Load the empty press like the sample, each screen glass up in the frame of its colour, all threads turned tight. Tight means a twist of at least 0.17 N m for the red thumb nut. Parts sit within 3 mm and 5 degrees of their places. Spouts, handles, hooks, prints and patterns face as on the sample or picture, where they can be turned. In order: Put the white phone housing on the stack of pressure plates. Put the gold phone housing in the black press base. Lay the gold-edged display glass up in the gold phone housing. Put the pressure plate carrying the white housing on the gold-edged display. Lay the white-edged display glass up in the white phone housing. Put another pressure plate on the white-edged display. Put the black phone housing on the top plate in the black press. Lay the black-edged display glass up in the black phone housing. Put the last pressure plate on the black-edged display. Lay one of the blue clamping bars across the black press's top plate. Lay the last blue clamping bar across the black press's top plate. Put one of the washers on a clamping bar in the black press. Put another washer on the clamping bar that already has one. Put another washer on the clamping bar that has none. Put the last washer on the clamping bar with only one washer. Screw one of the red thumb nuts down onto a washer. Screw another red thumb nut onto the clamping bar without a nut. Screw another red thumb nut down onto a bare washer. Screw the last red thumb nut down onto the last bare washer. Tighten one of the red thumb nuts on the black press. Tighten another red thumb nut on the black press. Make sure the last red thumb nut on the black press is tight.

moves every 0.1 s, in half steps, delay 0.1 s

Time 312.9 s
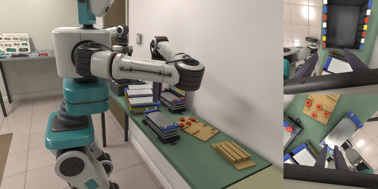C523 R522590459500600500449500414023e535537387 L469583557500600500576500564090e404530590

R620500463500526500500
R620500463499528498500
R620500463499528498500
R620500463501528497500
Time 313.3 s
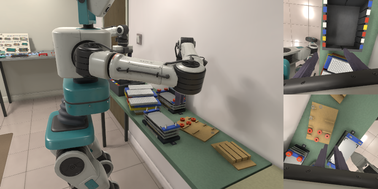C523 R548590451499600500432499426023e533537379 L469583557500600500576500564090e404530590

R620502463501526496500
R621502465499526496500
R611508468499526498500
R596518472499522498500
